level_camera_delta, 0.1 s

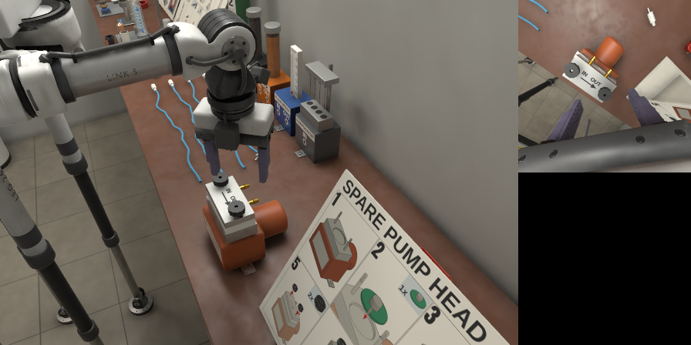R -57 448 520, -1 100 1, 97 1 -26, 72. Base. Camera 662, -4 66 75, 100 5 0

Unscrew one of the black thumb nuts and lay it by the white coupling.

R504504496500515500500 B500500500
